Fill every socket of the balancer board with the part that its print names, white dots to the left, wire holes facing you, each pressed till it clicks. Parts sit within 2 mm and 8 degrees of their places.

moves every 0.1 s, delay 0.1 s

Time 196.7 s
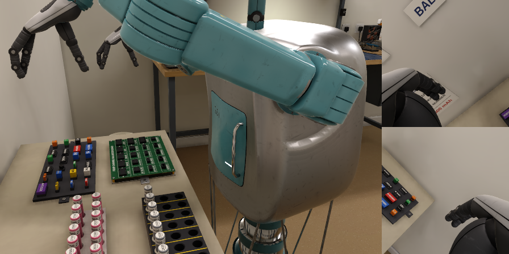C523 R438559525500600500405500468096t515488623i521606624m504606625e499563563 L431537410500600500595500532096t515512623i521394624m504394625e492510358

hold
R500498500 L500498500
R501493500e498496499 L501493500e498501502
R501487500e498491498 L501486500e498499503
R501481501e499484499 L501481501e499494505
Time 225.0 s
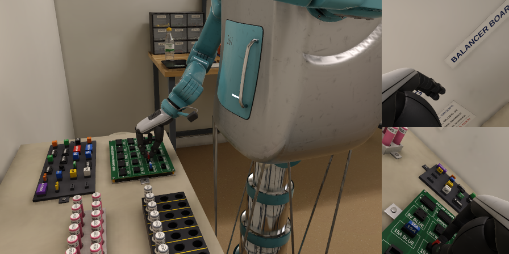C523 R470611457491600498403490479000t516541624i516555625m507545564e510555535 L428495410499600500597501526096t515512623i521394624m504394625e487485365

R503508501499500503500t504527487m500500499
R503509502
hold
hold
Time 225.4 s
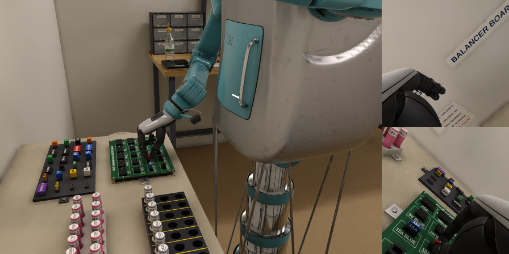C523 R470612457487599496403486479000t516542624i516555625m507545563e512555536 L428495410499600500597501526096t515512623i521394624m504394625e487485365

R501507501501500500500t505531483i507468481
Rt506534480i508465478
R502509502500500500500t506535480i508464478
R502510502500500500500
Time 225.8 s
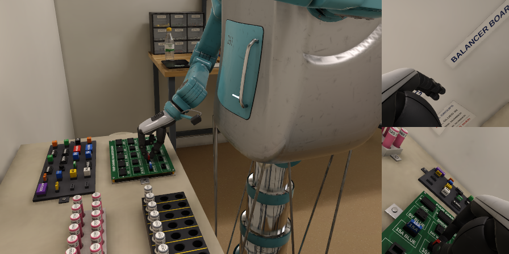C523 R470612457485599496404485479000t516542623i516555625m507545563e512555536 L428495410499600500597501526096t515512623i521394624m504394625e487485365

R503511502501500500500
R503511502501500500500
hold
Rt505534480i508463477
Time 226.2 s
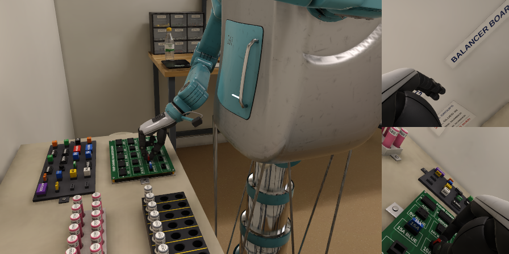C523 R470613457483599496404483479000t515543623i516556625m507545563e513555536 L428495410499600500597501526096t515512623i521394624m504394625e487485365

hold
hold
R502510501
R501509501
R500505501
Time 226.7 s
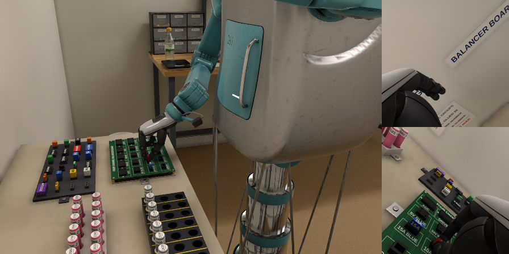C523 R470613457484599496404483479000t515543623i516556625m507545563e513556536 L428495410499600500597501526096t515512623i521394624m504394625e487485365

R499500501
R499500500
R499500500500500500500
hold
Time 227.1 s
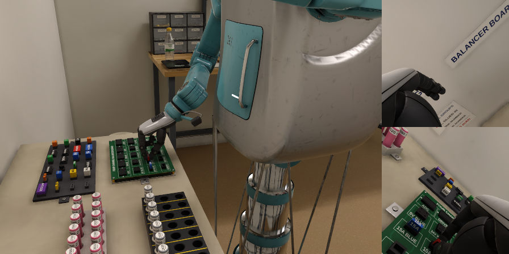C523 R470613457485599497404484479000t515543623i516556625m507545563e513556536 L428495410499600500597501526096t515512623i521394624m504394625e487485365

hold
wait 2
Rt502519492i503480491
Rt499500500i500499500
Rt500499500i499501500
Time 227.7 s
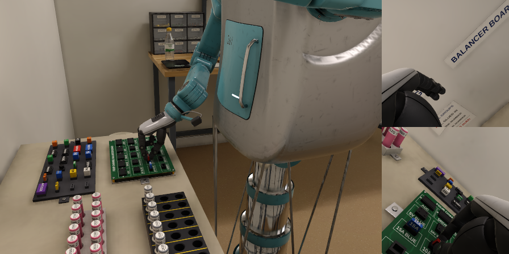C523 R470613457485599497404484479000t516542623i519556626m507545563e513556536 L428495410499600500597501526096t515512623i521394624m504394625e487485365

Rt499499500i496502500
Rt499499499i498502499
Rt500498499i499502499
Rt500498499i500503499
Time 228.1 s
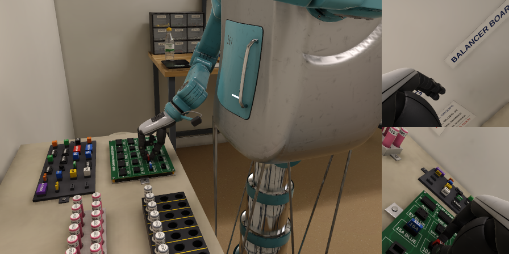C523 R470613457485599496404484479000t515539623i516558625m507545563e513556536 L428495410499600500597501526096t515512623i521394624m504394625e487485365

R500500500t500498500i500502500
Rt500498500i500500501m500500501
R500499500t500497501i500500501m500498504
R500496500t500497501m500499507
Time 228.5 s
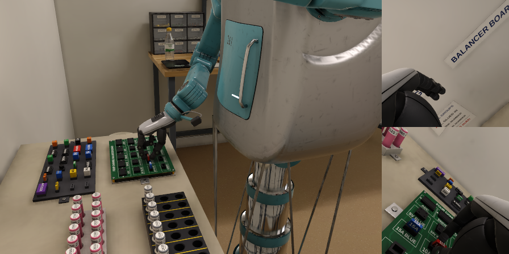C523 R470613457485599496404484478000t515537623i516560626m507545563e513556536 L428495410499600500597501526096t515512623i521394624m504394625e487485365

R500493500t500497501m500499505
R500492500t500498501i499500500
R500492500m500500502e495497502
R494491498m500500502
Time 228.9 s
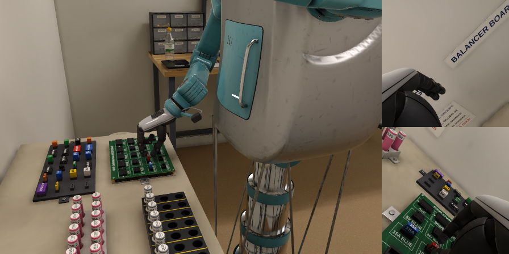C523 R470610457485599496404484478003t515534624i516560626m507543569e512555536 L428495410499600500597501526096t515512623i521394624m504394625e487485365

R483488494500499499500
R469488489500499498500m500500502
R457490484501500497500m500500502
R451493481501500496500m500500502
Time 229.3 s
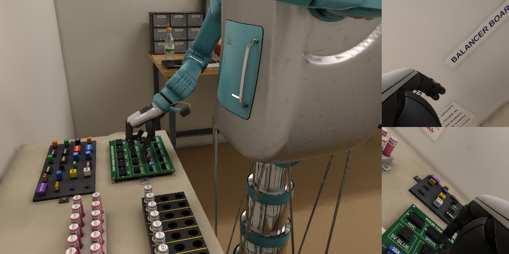C523 R460605454487599496404486478003t515534624i515560626m507543571e507555534 L428495410499600500597501526096t515512623i521394624m504394625e487485365

R449496481501499496500m500500502e467499474
R450498481501499497500e468497473
R450499481501499497500m499501502e470496471
R450501481501500497500e472495469
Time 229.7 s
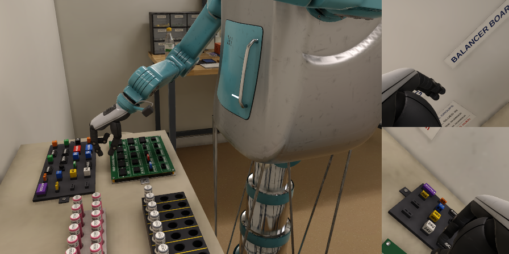C523 R439604445492600498403492477003t515534624i515560626m507543573e493555523 L428495410499600500597501526096t515512623i521394624m504394625e487485365

R450502482500500497500
R450504482500499497500
R449506482500499497500
R454509483501499498500
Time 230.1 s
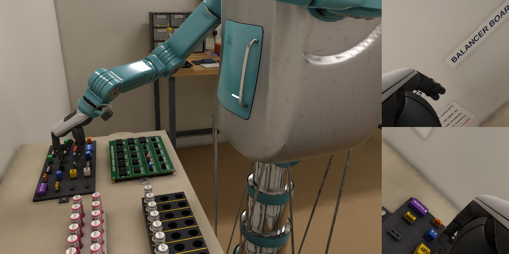C523 R417605437498600499403498476003t515534624i515560626m506544575e481552508 L428495410499600500597501526096t515512623i521394624m504394625e487485365

R464513487501500499500
R477515492500500499500
R490514497
R498512500
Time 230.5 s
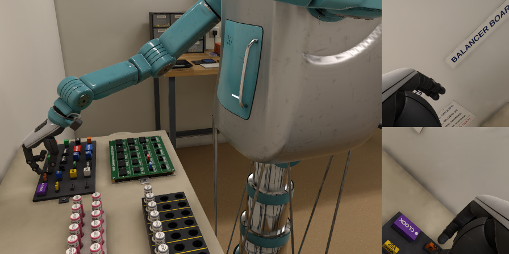C523 R403610432501600500403501475003t515534624i515560626m506544575e474548493 L428495410499600500597501526096t515512623i521394624m504394625e487485365

R501510501
R501506500
R500503500
hold
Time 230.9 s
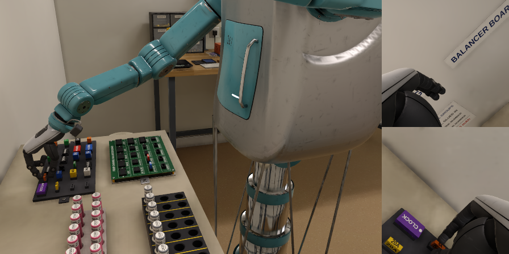C523 R403614432501600500403501475003t515534624i515560626m506544575e475549491 L428495410499600500597501526096t515512623i521394624m504394625e487485365

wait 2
Rt500505500i501494500
R500500499
Rt500505500i501493500
Rt500505500i501494499
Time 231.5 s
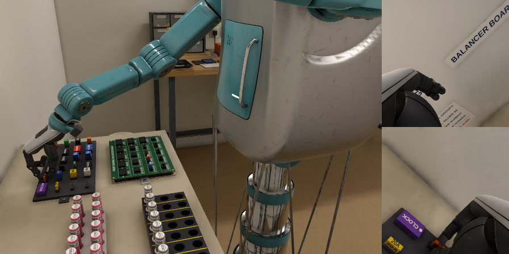C523 R403614432501600500403501475000t515537624i516557626m506544575e475549491 L428495410499600500597501526096t515512623i521394624m504394625e487485365

Rt500502499i500496498
Rt501505498i501492497m500500498
Rt501509496i502489496m501500497
Ri502490497
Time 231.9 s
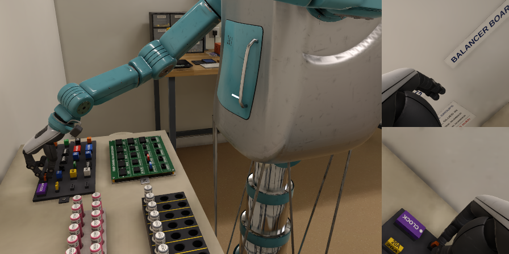C523 R403614432501600500403501475000t515538625i516554626m506544574e475549491 L428495410499600500597501526096t515512623i521394624m504394625e487485365

Rm500500497
Rm500500497
R500497500i501490496m500500497
R500493500m500500497
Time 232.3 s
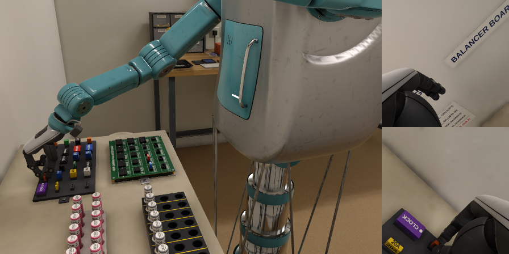C523 R403614432501600500403501475000t515539624i517554626m506544570e475549491 L428495410499600500597501526096t515512623i521394624m504394625e487485365

R500488500
R502484502m500500497
R512482507e501499521
R524484514500501501500m500500497e506503532
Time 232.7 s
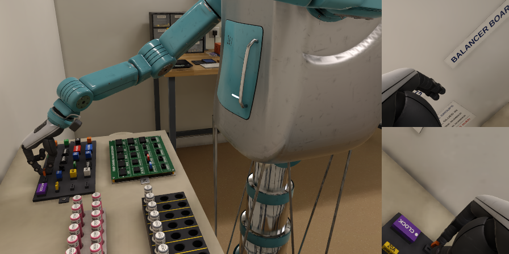C523 R403609432500600500403500475000t515538624i516554626m506544567e475548493 L428495410499600500597501526096t515512623i521394624m504394625e487485365

R536488520
R544491525500501501500m500500497
R546494527500502501500
R547497527
